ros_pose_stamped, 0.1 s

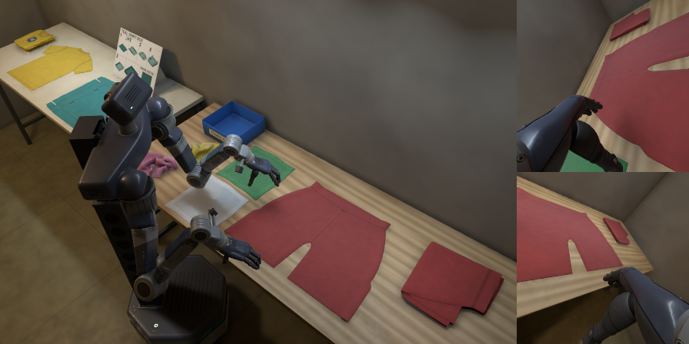R 413 -309 969, 0 0 -100, 100 0 0, 96, tips 15 -12 123, 21 106 124, 4 106 125, -13 107 122, -28 104 102. L 491 96 947, 0 0 -100, -100 0 0, 96, tips 15 12 123, 21 -106 124, 4 -106 125, -13 -107 122, -28 -104 102. Base. Camera 568 -1236 2305, -5 72 -69, 100 1 -6
right_pose: {position: {x: 0.4131, y: -0.3087, z: 0.9689}, orientation: {x: -0.707, y: -0.707, z: 0.000, w: 0.001}}
right_gripper: {position: 0.0960}
right_thumb: {thumb_x: 0.0149, thumb_y: -0.0120, thumb_z: 0.1231}
right_index: {index_x: 0.0211, index_y: 0.1056, index_z: 0.1242}
right_middle: {middle_x: 0.0039, middle_y: 0.1063, middle_z: 0.1253}
right_ring: {ring_x: -0.0126, ring_y: 0.1067, ring_z: 0.1216}
right_little: {little_x: -0.0282, little_y: 0.1043, little_z: 0.1022}
left_pose: {position: {x: 0.4907, y: 0.0962, z: 0.9467}, orientation: {x: 0.707, y: -0.707, z: -0.001, w: 0.000}}
left_gripper: {position: 0.0960}
left_thumb: {thumb_x: 0.0150, thumb_y: 0.0120, thumb_z: 0.1231}
left_index: {index_x: 0.0211, index_y: -0.1057, index_z: 0.1242}
left_middle: {middle_x: 0.0040, middle_y: -0.1062, middle_z: 0.1253}
left_ring: {ring_x: -0.0126, ring_y: -0.1069, ring_z: 0.1215}
left_little: {little_x: -0.0282, little_y: -0.1044, little_z: 0.1022}
base: {forward: 0.0000, left: 0.0000, turn_left: 0.000}

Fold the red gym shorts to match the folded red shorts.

right_pose: {position: {x: 0.4142, y: -0.3092, z: 0.9682}, orientation: {x: -0.707, y: -0.707, z: 0.000, w: 0.002}}
left_pose: {position: {x: 0.4917, y: 0.0958, z: 0.9462}, orientation: {x: 0.707, y: -0.707, z: -0.002, w: 0.000}}
base: {forward: -0.0003, left: 0.0265, turn_left: -0.075}
